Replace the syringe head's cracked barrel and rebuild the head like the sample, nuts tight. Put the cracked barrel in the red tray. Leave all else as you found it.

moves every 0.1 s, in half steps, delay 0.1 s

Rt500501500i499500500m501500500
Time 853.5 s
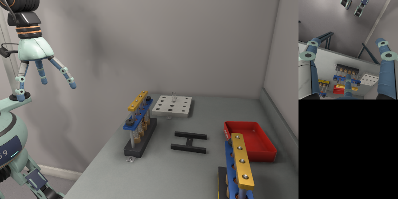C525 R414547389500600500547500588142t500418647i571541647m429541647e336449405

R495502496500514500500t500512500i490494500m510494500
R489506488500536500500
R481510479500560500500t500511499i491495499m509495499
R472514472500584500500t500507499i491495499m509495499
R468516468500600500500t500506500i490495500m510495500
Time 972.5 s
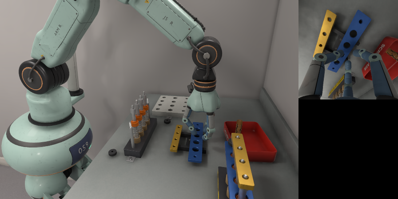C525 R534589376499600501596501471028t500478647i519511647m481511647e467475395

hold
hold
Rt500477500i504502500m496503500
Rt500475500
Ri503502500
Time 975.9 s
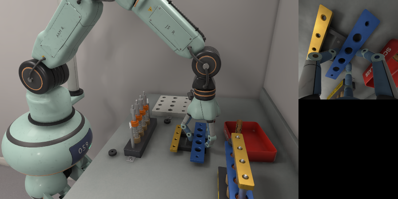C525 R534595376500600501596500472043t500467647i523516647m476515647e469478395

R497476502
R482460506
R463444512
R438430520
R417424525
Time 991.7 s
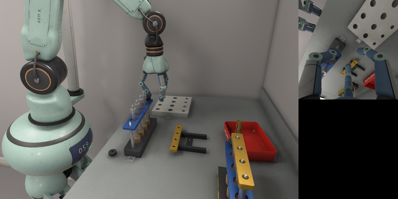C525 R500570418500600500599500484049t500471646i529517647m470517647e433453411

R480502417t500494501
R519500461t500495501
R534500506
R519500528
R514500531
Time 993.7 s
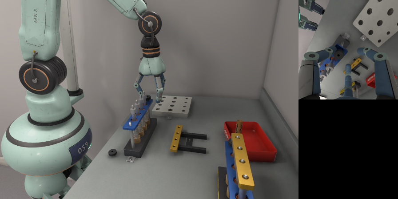C525 R499570412499600500599500484059t500457648i529517647m470517647e432453410

R512500516t500516497
R474500536t500514497
R449500511t500502499
R451500439t500496501
R482500418t500494502
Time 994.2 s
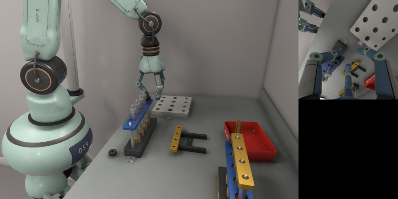C525 R497570417500600500599500484048t500473645i529517647m470517647e430452410

R522500462
R535500508
R517500529t500499500
R513500530
R522502526t500509498
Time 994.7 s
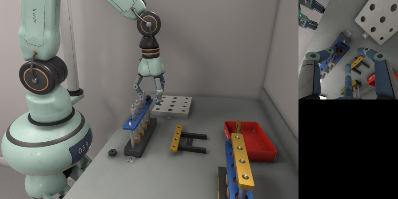C525 R497570409500600500599500484057t500459648i529517647m470517647e431452409

R532502519t500511498
R533500513t500514497
R513500518t500516497
R474500536t500514497
R449498511t500502500
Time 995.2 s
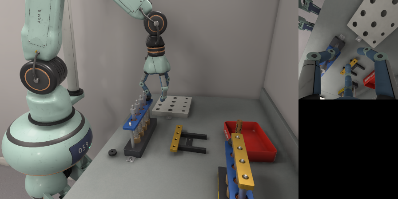C525 R502570415500600500599500484051t500468646i529517647m470517647e435453410

R451498439t500496501
R469500411t500494502
R487502450
R497500488
Rt500499500
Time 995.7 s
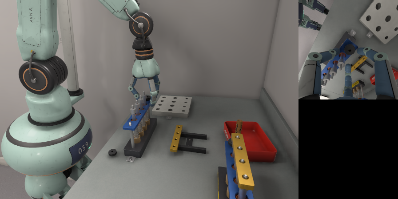C525 R493570406500600501599500484052t500467647i529517647m470517647e427451409

R500500500
R512502505
R532500511
R537500520
R518500527
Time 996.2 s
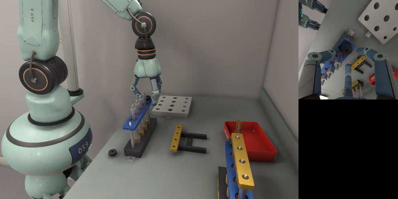C525 R496570407500600500599500484052t500466647i529517647m470517647e429452409

R513500530
R522502526t500509498
R532500519t500511498
R534500510t500513498
R510500517t500516497
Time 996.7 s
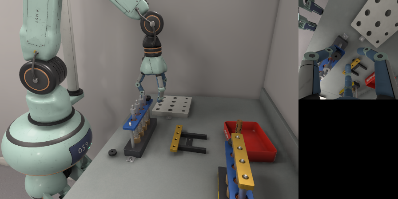C525 R500570414499600500599501484059t500457648i529517647m470517647e433453410

R473500537t500513497
R449500511t500502499
R451500436t500496501
R481500416t500494502
R520500458
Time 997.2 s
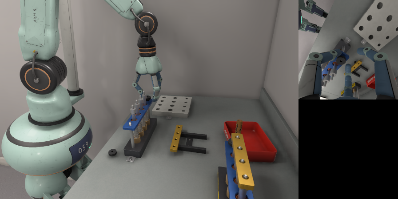C525 R494570412500600500599500484049t500471645i529517647m470517647e428451410

R533500509
R519500528t500499500
R513500530
R522500526t500509498
R532500519t500511498
